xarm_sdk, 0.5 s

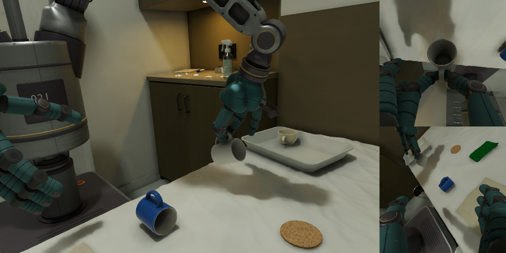R 603 -86 758, 18 73 -66, 72 -56 -42, 202, tips 0 -119 232, 37 116 235, 0 116 235, -37 116 235. L 638 418 661, -48 1 -88, 7 -100 -5, 0, tips 0 10 230, 37 -124 232, 0 -6 232, -37 -124 232. Camera 1202 -207 952, -73 62 -29, 66 75 -7
right.set_servo_cartesian([602.9, -86.4, 758.5, -147.9, -38.4, 31.0])
right.set_gripper_position(850)
right.move_thumb(0.0, -119.1, 232.1)
right.move_index(36.8, 116.4, 234.7)
right.move_middle(0.0, 116.4, 234.7)
right.move_ring(-36.8, 116.4, 234.7)
left.set_servo_cartesian([638.2, 418.3, 661.2, -176.9, 28.5, 5.7])
left.set_gripper_position(0)
left.move_thumb(0.0, 10.0, 229.9)
left.move_index(36.8, -124.3, 232.3)
left.move_middle(0.0, -5.6, 232.1)
left.move_ring(-36.8, -124.4, 232.4)

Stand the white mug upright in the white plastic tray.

right.set_servo_cartesian([602.8, -86.3, 758.5, -148.1, -38.5, 31.0])
right.move_thumb(0.0, -119.0, 232.1)
right.move_index(36.8, 116.3, 234.7)
right.move_middle(0.0, 116.3, 234.7)
right.move_ring(-36.8, 116.3, 234.7)
left.set_servo_cartesian([669.0, 502.9, 685.7, -177.2, 12.2, 19.2])
left.set_gripper_position(1)
left.move_thumb(0.0, -4.7, 223.1)
left.move_index(36.9, -123.7, 232.2)
left.move_middle(0.0, 17.6, 220.0)
left.move_ring(-36.9, -124.4, 232.7)
